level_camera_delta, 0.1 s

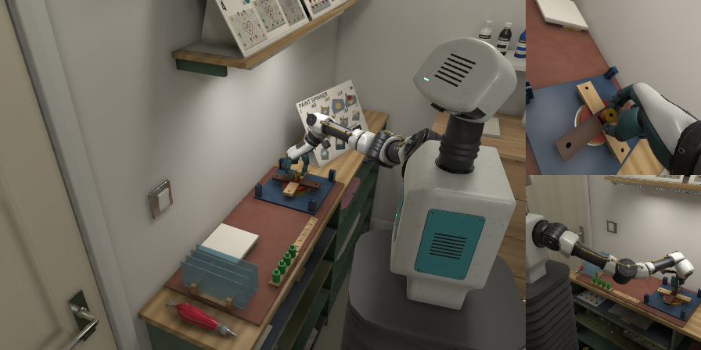R 125 878 1388, 0 100 0, -99 0 -11, 30, tips 15 24 124, 24 69 125, 7 69 125, -10 40 66, -21 39 59. Base. Camera 970, -1 54 84, 100 1 0

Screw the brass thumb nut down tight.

R499500500500489499481t500506500i500495500m500496500r500500500l500500500 B500500500
